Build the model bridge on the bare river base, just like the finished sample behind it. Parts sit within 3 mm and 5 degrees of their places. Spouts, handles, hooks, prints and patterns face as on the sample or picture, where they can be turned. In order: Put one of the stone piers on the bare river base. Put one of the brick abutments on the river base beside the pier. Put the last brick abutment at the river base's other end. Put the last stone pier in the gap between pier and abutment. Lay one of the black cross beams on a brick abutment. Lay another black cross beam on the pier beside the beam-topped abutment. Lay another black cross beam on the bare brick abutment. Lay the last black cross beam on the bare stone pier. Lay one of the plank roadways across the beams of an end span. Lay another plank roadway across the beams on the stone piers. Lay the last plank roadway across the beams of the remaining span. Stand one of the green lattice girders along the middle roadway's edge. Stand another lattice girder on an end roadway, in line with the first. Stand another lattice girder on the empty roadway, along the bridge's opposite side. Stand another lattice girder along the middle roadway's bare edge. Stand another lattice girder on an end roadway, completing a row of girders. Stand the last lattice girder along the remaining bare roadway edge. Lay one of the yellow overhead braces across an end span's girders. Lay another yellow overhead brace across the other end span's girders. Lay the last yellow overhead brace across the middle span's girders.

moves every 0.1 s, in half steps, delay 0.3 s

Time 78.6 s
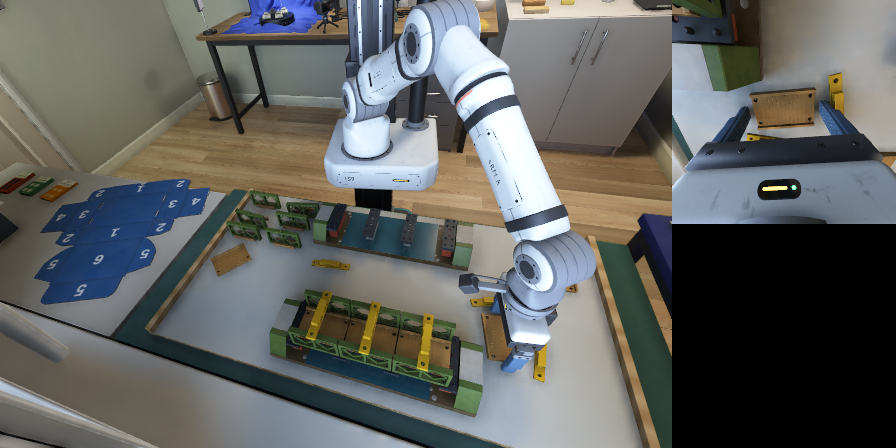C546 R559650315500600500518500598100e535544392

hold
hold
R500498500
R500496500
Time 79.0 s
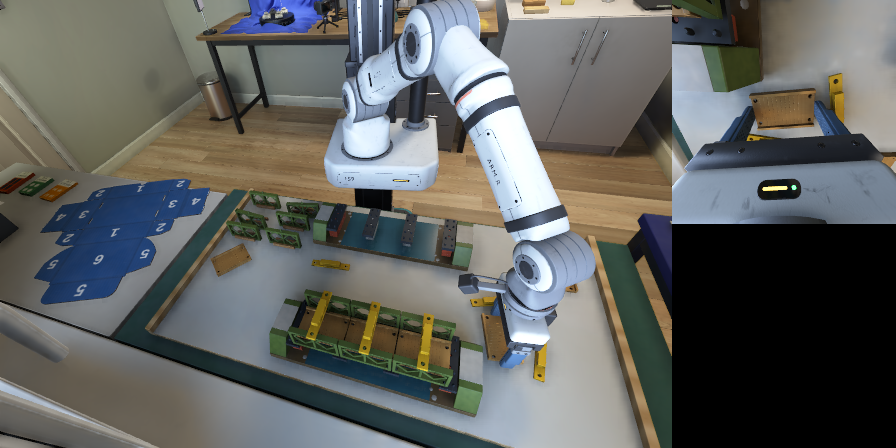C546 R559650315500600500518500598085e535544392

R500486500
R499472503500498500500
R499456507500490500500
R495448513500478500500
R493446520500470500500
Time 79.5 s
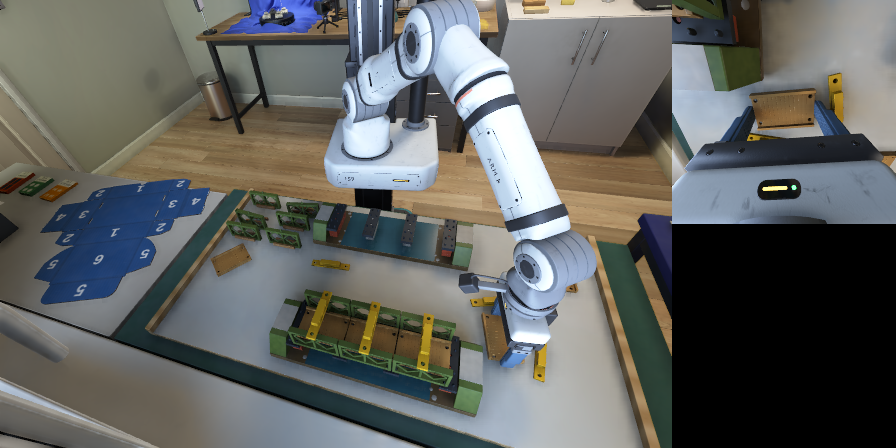C546 R559648315500600500518500598085e535543393

R489452531500468500500
R487458538500466500500
R485466543500466500500
R482472546500466500500
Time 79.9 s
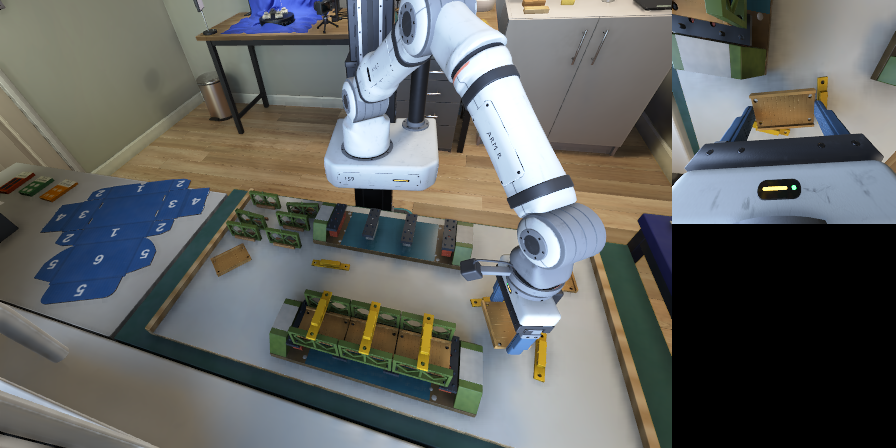C546 R558637318500600500500500600085e533535399

R482478551500464500500
R481482553501464502500
R481488553501466502500
R481492553502466499500
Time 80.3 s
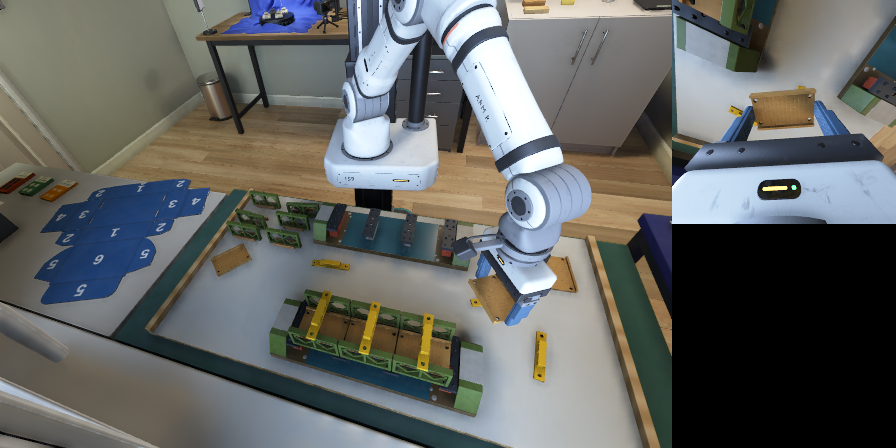C546 R555630328500600499474501597085e530525407

R481494553502466499500
R479496554500466500500
R479498554500464500500
R479498554501464502500
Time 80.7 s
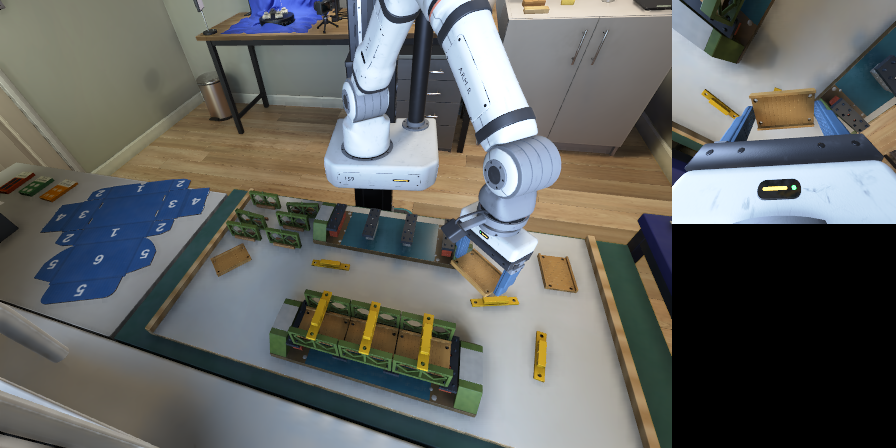C546 R550628340500600500450500586085e527518416

R481498553501466502500
R482500555500466500500
R482500555500466500500
R481502553500466500500
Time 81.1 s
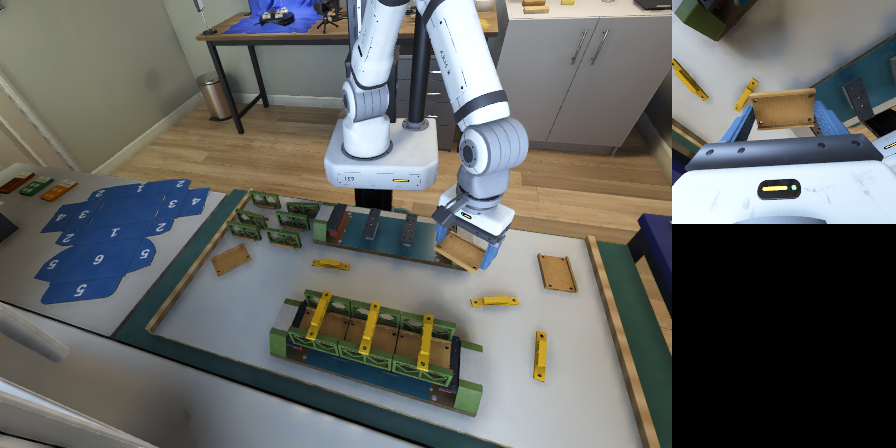C546 R546627351500600500428500570085e524513425

R481502553503464501500
R481506553503468501500
R482510551500472500500
R485512543500480500500
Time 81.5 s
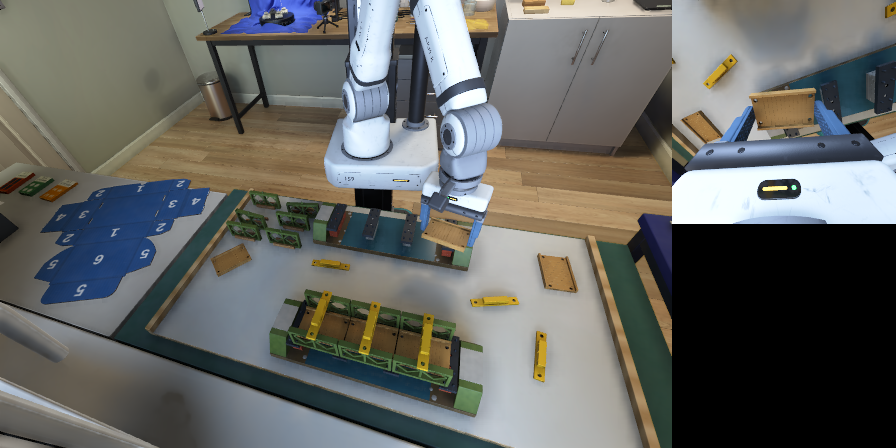C546 R542628363500600499413500548085e521508433

R491516525500490500500
R496516510
hold
hold
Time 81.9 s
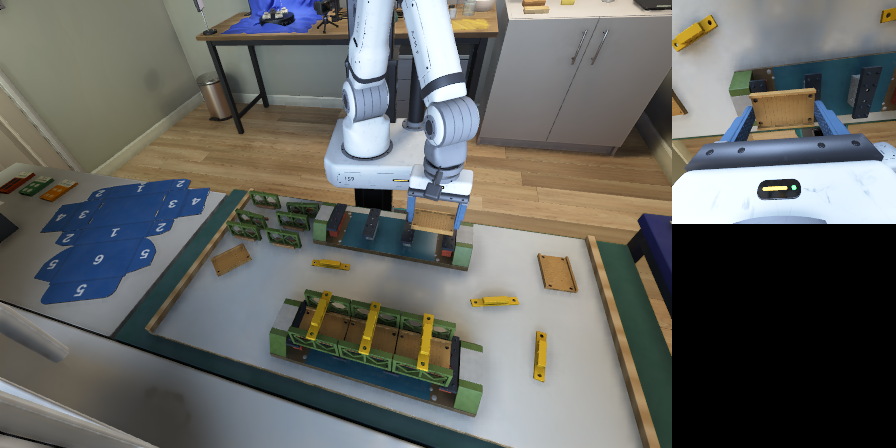C546 R538630373500600500405500532085e520506437

hold
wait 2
R502512499
R502524499
R502522499
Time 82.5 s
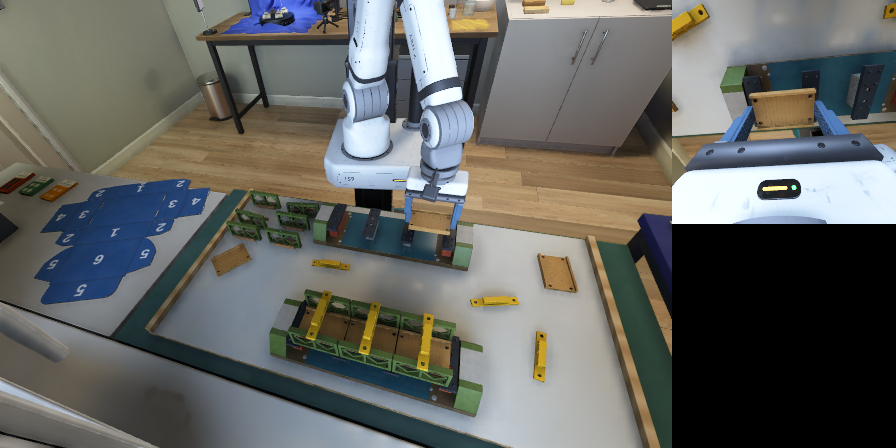C546 R538632374500600500405500531085e520507437

R500514500498498501500
R498512501
R500512500
hold
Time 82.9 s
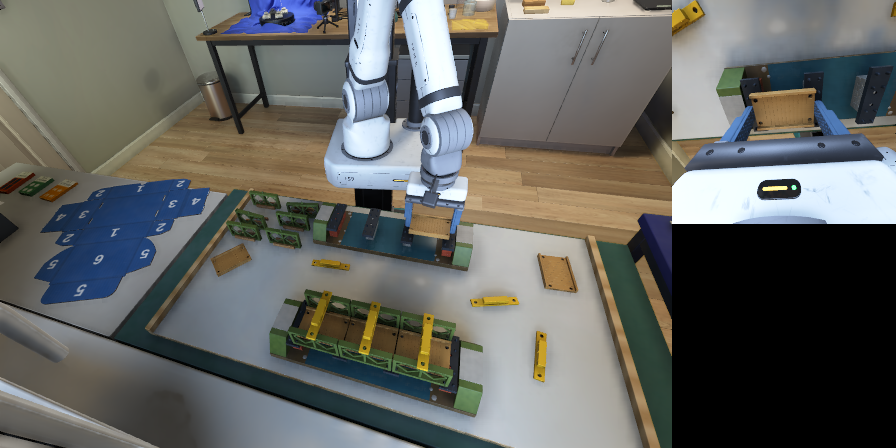C546 R538636374500600500405500531085e521508434

R500502500500500500500
hold
hold
hold
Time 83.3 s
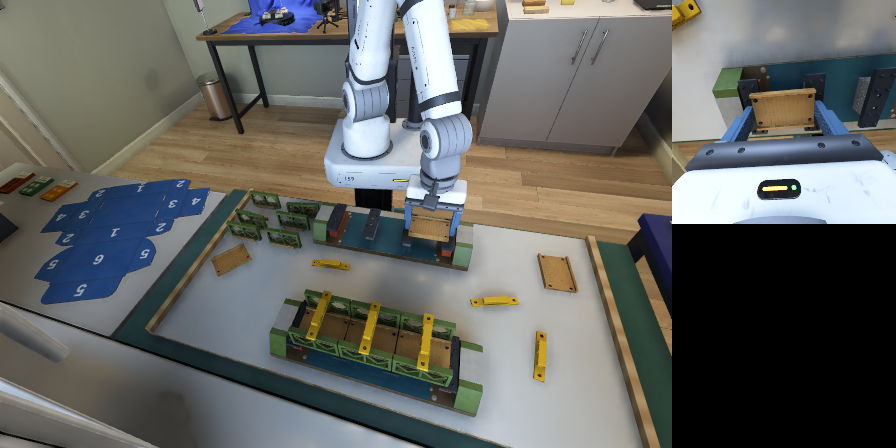C546 R538637374500600500405500530085e521508433

R500502500500500500510
R500502500500500500505
hold
hold
R500496500
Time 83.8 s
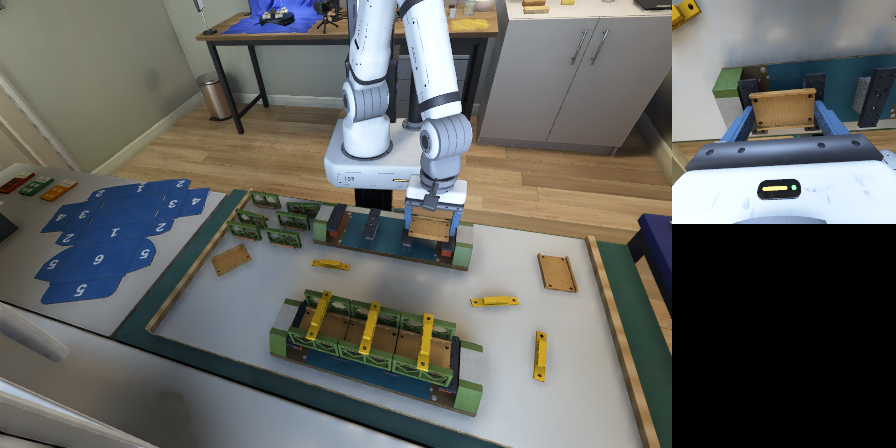C546 R538637374500600500405500530088e521508433

R502486499
R504474498
R506464498
R526462489
